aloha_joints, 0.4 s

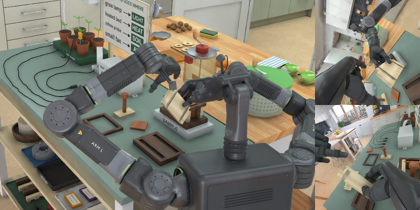R joints 101 43 -65 105 111 -56 58, 458 0 184, -42 71 -57, 88 46 -8, 9, tips 16 38 123, 22 62 125, 3 61 123, -10 41 66, -21 39 59. L joints 132 45 -70 113 95 -73 4, 444 81 278, 53 2 -84, -36 91 -21, 64, tips 15 7 124, 15 -101 125, 7 -44 72, -10 -41 63, -22 -40 58. Torso joints 175. Base. Camera -887 557 947, 83 -29 -47, -30 -95 5
[2.309, 0.781, -1.221, 1.973, 1.658, -1.266, 0.071, 0.67, 0.015, 0.007, 0.124, 0.015, -0.101, 0.125, 0.007, -0.044, 0.072, -0.010, -0.041, 0.063, -0.022, -0.040, 0.058, 1.770, 0.742, -1.128, 1.830, 1.941, -0.984, 1.009, 0.09, 0.016, 0.038, 0.123, 0.022, 0.062, 0.125, 0.003, 0.061, 0.123, -0.010, 0.041, 0.066, -0.021, 0.039, 0.059, 0.175, 0.000, 0.000, 0.000]

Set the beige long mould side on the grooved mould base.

[2.268, 0.933, -1.211, 1.829, 1.830, -1.385, -0.183, 0.66, 0.015, 0.007, 0.124, 0.015, -0.101, 0.125, 0.007, -0.044, 0.074, -0.010, -0.041, 0.066, -0.021, -0.039, 0.059, 1.757, 0.567, -1.093, 1.696, 1.938, -1.082, 0.541, 0.00, 0.018, 0.053, 0.117, 0.021, 0.055, 0.122, 0.004, 0.055, 0.120, -0.010, 0.041, 0.066, -0.021, 0.039, 0.059, 0.175, 0.000, 0.000, 0.000]
